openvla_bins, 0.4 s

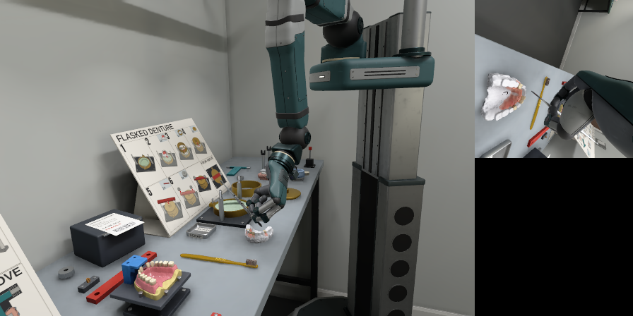R 25 135 711, -76 64 9, 24 41 -88, 0, tips 18 38 106, 19 53 108, 7 45 63. Base. Camera 364, -4 -98 -22

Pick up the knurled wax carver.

134 118 133 152 72 173 1 128 128 128 128 128 128 128 128 128 128 128 128
